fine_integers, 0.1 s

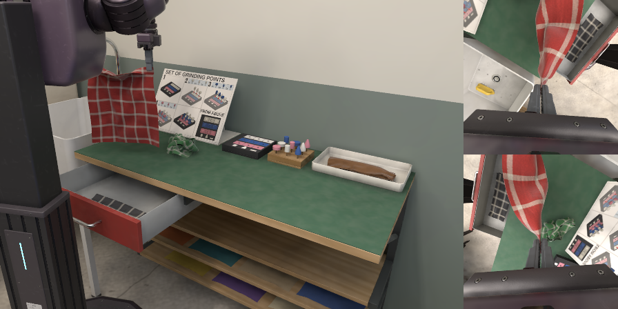R 462 -114 1169, 1 0 -100, 99 12 1, 2. L 439 109 1169, 0 0 -100, -99 -12 0, 2. Base. Camera -856 -659 1404, 91 16 -38, 18 -98 2
46202,-11406,116894,20821,23430,94,245,43902,10864,116882,23485,-20861,47,246,0,0,0

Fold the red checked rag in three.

45493,-11702,118442,21612,22820,17,0,44429,11182,118486,22775,-21624,32,0,0,0,0
